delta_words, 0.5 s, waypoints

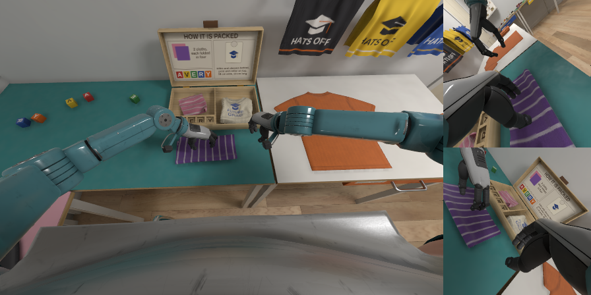R 132 524 347, -1 100 1, -45 -1 89, 31, tips 15 24 124, 21 70 125, 4 70 126. L -75 588 335, 3 100 1, -97 3 -23, 52, tips 15 -13 125, 21 -80 125, 4 -80 125. Base. Head -3 61. Camera 1420, 0 87 49, 100 0 0

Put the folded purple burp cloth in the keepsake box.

R right 4 up 2 near 4 tipnear 1 ccw 1t500500500i500500500m500499500 L right 10 down 23 near 4 cw 8 open 1t500500500i500500500m500500500 B500500500
